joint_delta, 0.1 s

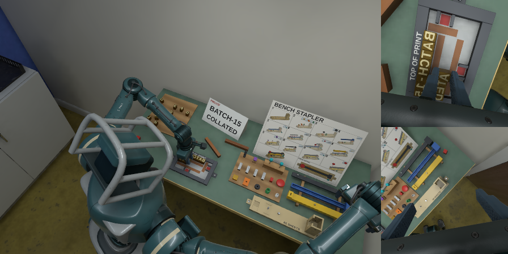R joints 125 55 -97 52 -90 102 -172, 530 -517 384, 29 -5 -96, -20 -98 -1, 110. L joints 95 37 -110 120 82 -65 17, 377 91 50, 6 -14 -99, -92 -40 0, 21. Torso joints 353. Base. Camera -37 -395 1203, 38 45 -81, 76 -65 1

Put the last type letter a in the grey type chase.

L486501491498481510502479 B500500500
